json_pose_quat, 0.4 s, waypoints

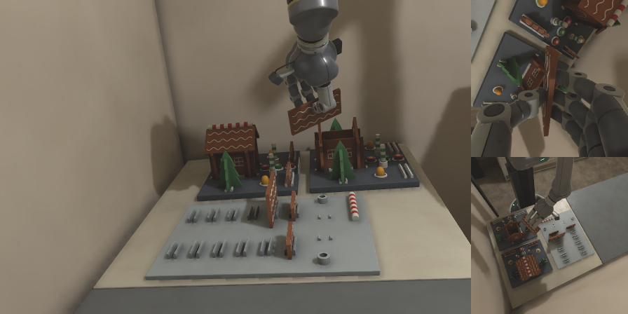R 548 -190 220, -2 -61 -79, 40 -73 55, 2, tips 0 -14 176, 30 12 178, 0 11 178, -30 10 178. Base. Camera 650 856 446, 9 -95 -30, -99 -5 -13
{"arm": {"position": [0.548, -0.190, 0.220], "rotation": [0.315, 0.926, 0.192, -0.077], "gripper": 0.002, "thumb": [0.000, -0.014, 0.176], "index": [0.030, 0.012, 0.178], "middle": [0.000, 0.011, 0.178], "ring": [-0.030, 0.010, 0.178]}, "base": [0.000, 0.000, 0.000]}

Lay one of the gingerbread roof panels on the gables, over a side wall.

{"arm": {"position": [0.496, -0.292, 0.220], "rotation": [0.443, 0.895, 0.006, -0.045], "gripper": 0.000, "thumb": [0.000, -0.004, 0.172], "index": [0.030, 0.008, 0.176], "middle": [0.000, 0.006, 0.177], "ring": [-0.030, 0.004, 0.176]}}
